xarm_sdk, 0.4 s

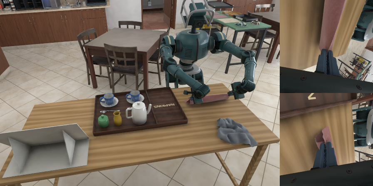R 475 -137 79, -67 0 -75, -75 -2 67, 3. L 471 149 79, -67 -1 -74, -74 -1 67, 3. Base. Camera 1500 -610 863, -83 9 -56, 13 99 -4
right.set_servo_cartesian([475.0, -136.8, 78.9, 138.2, 0.8, -89.4])
right.set_gripper_position(24)
left.set_servo_cartesian([471.1, 148.6, 78.7, 137.8, -0.2, -89.1])
left.set_gripper_position(24)
base.move(0.0, 0.0, 0.0)

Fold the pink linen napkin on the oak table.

right.set_servo_cartesian([489.1, -136.8, 65.0, 138.1, 0.7, -89.3])
right.set_gripper_position(42)
left.set_servo_cartesian([484.2, 148.9, 65.9, 137.8, -0.1, -89.1])
left.set_gripper_position(47)
base.move(0.1, -0.2, 0.0)
